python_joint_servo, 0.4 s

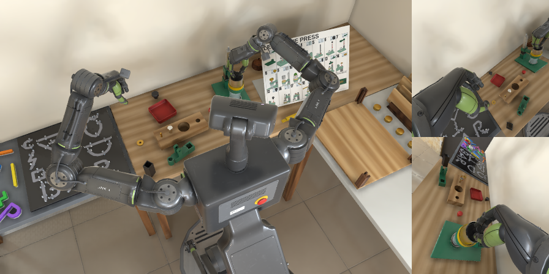R joints 84 58 -66 87 111 -80 -41, 505 -258 201, 1 2 -100, 34 94 2, 8, tips 15 35 125, 24 60 126, 5 56 125, -10 43 56, -22 42 51. L joints 103 56 -45 105 100 -103 44, 398 225 411, -6 -25 -97, -96 26 -1, 35, tips 16 -21 125, 21 -72 125, 5 -72 125, -13 -72 122, -27 -75 109. Torso joints 334. Base. Camera -429 274 1309, 52 -21 -83, -41 -91 -3
right.servo_j([1.467, 1.005, -1.146, 1.515, 1.929, -1.392, -0.710])
right.gripper.move(0.008)
right.move_thumb(0.015, 0.035, 0.125)
right.move_index(0.024, 0.060, 0.126)
right.move_middle(0.005, 0.056, 0.125)
right.move_ring(-0.010, 0.043, 0.056)
right.move_little(-0.022, 0.042, 0.051)
left.servo_j([1.796, 0.981, -0.790, 1.828, 1.743, -1.800, 0.770])
left.gripper.move(0.035)
left.move_thumb(0.016, -0.021, 0.125)
left.move_index(0.021, -0.072, 0.125)
left.move_middle(0.005, -0.072, 0.125)
left.move_ring(-0.013, -0.072, 0.122)
left.move_little(-0.027, -0.075, 0.109)
torso.move(0.334)
base.move(0.000, 0.000, 0.000)

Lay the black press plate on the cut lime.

right.servo_j([1.453, 1.007, -1.147, 1.520, 1.925, -1.380, -0.716])
right.gripper.move(0.000)
right.move_thumb(0.017, 0.052, 0.119)
right.move_index(0.022, 0.047, 0.122)
right.move_middle(0.005, 0.050, 0.122)
right.move_little(-0.021, 0.042, 0.051)
left.servo_j([1.795, 0.981, -0.790, 1.827, 1.742, -1.800, 0.770])
left.gripper.move(0.036)
left.move_index(0.021, -0.073, 0.125)
left.move_middle(0.004, -0.072, 0.125)
